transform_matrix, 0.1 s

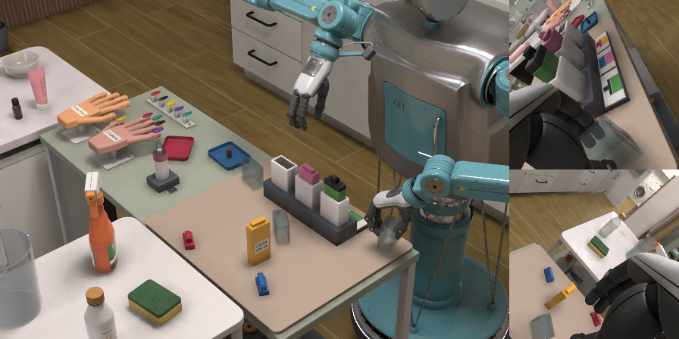R 487 -14 307, 2 -2 -100, 99 15 1, 37, tips 15 21 124, 21 73 125, 4 73 126. L 414 170 68, 0 0 -100, -33 94 0, 26, tips 15 -26 124, 21 -67 125, 4 -67 125. Base. Camera 1556 1146 1279, -51 -64 -57, -77 63 -3
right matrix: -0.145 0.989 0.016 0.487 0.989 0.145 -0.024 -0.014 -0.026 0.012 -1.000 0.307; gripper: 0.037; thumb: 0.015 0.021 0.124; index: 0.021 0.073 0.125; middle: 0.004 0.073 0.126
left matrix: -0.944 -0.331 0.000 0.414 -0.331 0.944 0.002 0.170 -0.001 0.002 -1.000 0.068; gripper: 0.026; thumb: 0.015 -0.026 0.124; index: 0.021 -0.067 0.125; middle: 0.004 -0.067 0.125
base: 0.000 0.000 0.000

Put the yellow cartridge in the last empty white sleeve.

right matrix: -0.295 0.955 0.023 0.505 0.955 0.296 -0.034 0.005 -0.039 0.012 -0.999 0.293; thumb: 0.015 0.022 0.125; index: 0.022 0.073 0.125
left matrix: -0.895 -0.447 -0.003 0.420 -0.447 0.895 0.014 0.153 -0.004 0.014 -1.000 0.102; gripper: 0.011; thumb: 0.016 -0.042 0.120; index: 0.021 -0.057 0.123; middle: 0.004 -0.062 0.124
